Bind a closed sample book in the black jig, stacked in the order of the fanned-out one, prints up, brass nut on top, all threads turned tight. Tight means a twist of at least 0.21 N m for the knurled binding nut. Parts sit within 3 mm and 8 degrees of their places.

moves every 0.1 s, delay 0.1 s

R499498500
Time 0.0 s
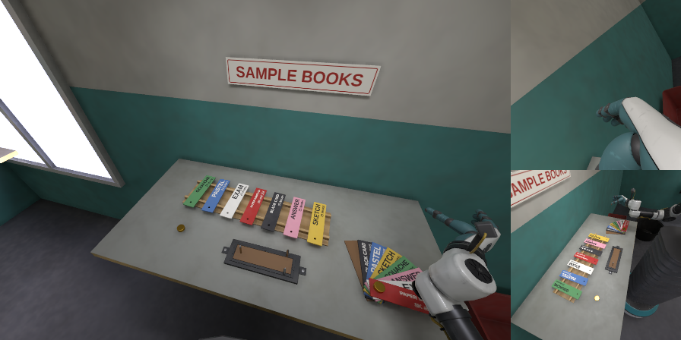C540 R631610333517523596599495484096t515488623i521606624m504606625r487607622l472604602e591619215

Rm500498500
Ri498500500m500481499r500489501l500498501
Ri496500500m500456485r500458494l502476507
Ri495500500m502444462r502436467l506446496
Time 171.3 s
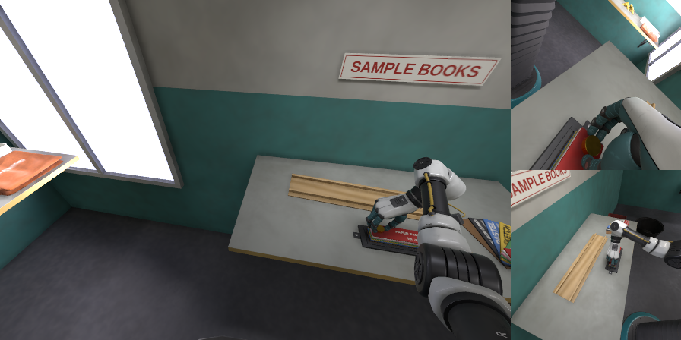C541 R602647347500600500400500506024t515527624i524567625m507567625r490540566l479539559e581592285

Rt501500500i500501500m500499500
Rt501512497i499495499m500493498r500500498l500500499
Rt503524492i498489497m499487495r500500497l500500497
Rt503529489i498486495m499485494l501500497
R499498499500507500500i498486495r500500497
R499498499500518500500t502529489i498485495m500484494r500500497l501501498
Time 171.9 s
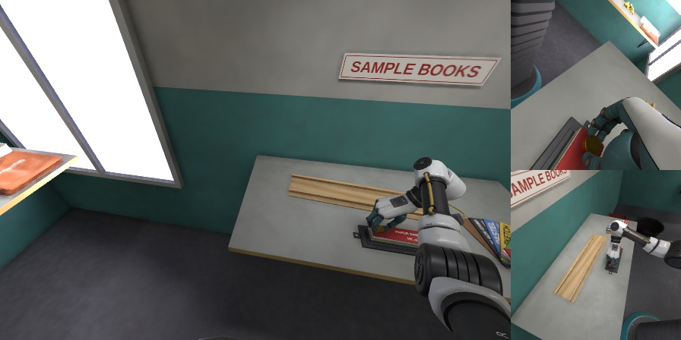C541 R602648347500600500400500507020t516530624i524565625m506565625r490540563l479539557e581592285

R499498498500529500500l500500498
R499498498500538500500t504531487i497484495m499483493r500500497l500500498
R499498498500544500500m499482492r500500497l500500498
R499498499501547500500l500501498
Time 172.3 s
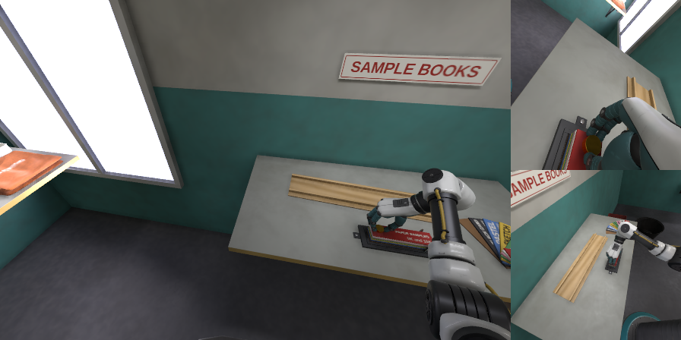C540 R602648347500600499412500547019t513531624i524564625m506565626r491540560l479540555e585604273

R499498499501549500500r500501498l500501498
R499498499501549500500
R499498499501549500500
R499498499500550499500r499501499l500501499
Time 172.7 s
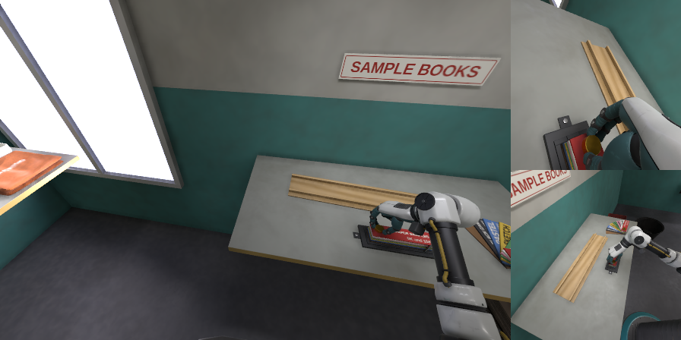C540 R602648347500600500458500591019t514531624i524564625m507565625r491541558l479541552e586615255

R499498499500550500500
R499498500500550500500
R499498500500550499500r500501499l500500499
R499498500500550499500
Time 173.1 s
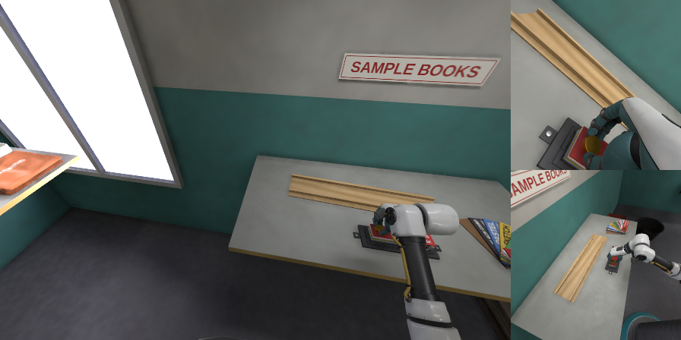C540 R602648347499600500525500597019t514531624i524564625m507565625r490541557l478542552e576624251

R499498499500549499500
R500498499500549499500t506532486r500501499
R500498499499549499500
R500498499500550499500
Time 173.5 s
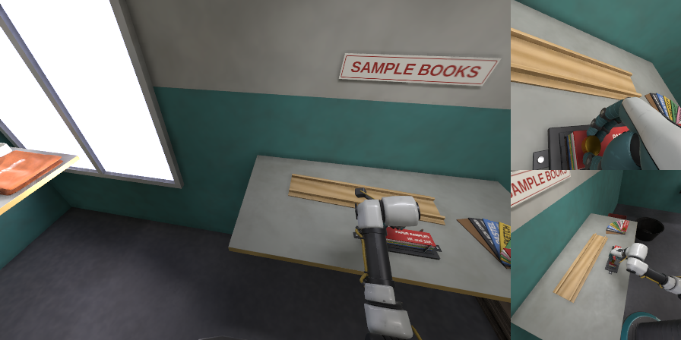C540 R602648347499600500580500560019t515530624i524564625m507565625r490542556l478542551e559627259

R500498500500549499500
R500498500500549500500
R500498499500549500500
R500498499500550500500
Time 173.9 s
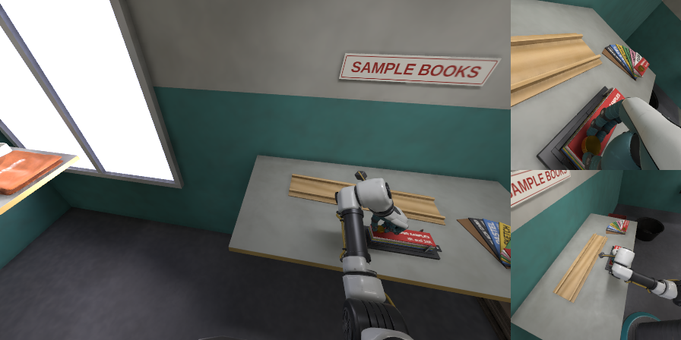C540 R602648347499600500600501497019t515530624i524564625m507565625r490543556l478542551e552621272

R500498499500548499500
R500498499500542500500
R500498499500532500500
R500498498500518500500
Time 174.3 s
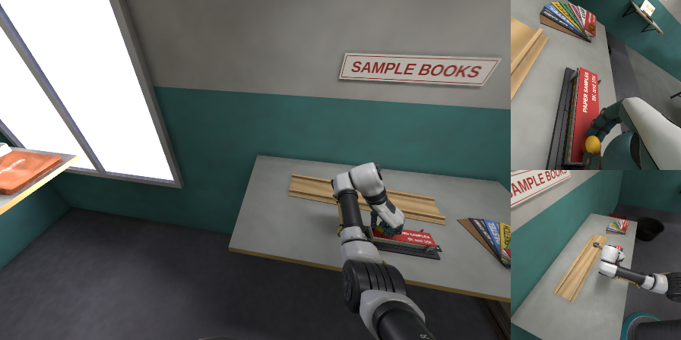C541 R602648347500600500580500440019t514530624i524564625m507565625r490543556l478542551e553608286

R499498498
hold
hold
R499498499500495500500t504520493i499491497m499489496
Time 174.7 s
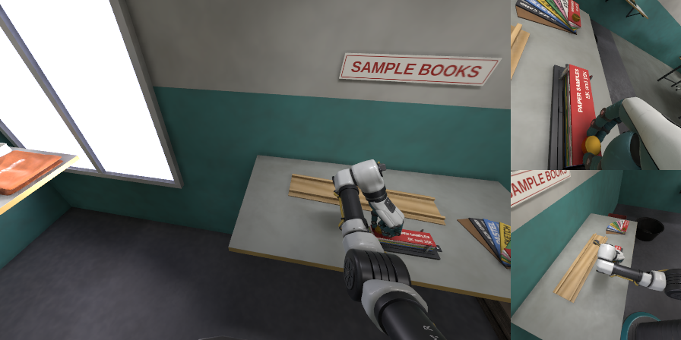C541 R602648347500600500573500432019t514530624i524564625m507565625r490543556l478542551e553603289

R499498499500488500500t501504499i500498499m500498499
R499498499500471500500t500498500i500502500m500502500
R499499500500455500500t499497500i499504500m500504500
R498499499500446500500t499496500i500504500m500505500
